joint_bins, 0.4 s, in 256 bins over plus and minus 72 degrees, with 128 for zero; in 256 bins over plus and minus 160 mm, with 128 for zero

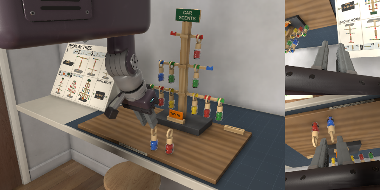R joints -42 56 54 86 27 -44 16, 339 -32 120, 50 2 -87, -3 100 0, 21. L joints 39 43 12 105 -105 -29 43, 459 377 329, 44 -24 -87, 48 88 0, 21. Torso joints 981. Base. Camera -196 -438 432, 74 59 -32, 62 -78 -1

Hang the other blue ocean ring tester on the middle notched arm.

128 141 126 117 128 128 128 58 128 128 128 128 128 128 128 58 128 128 128 128
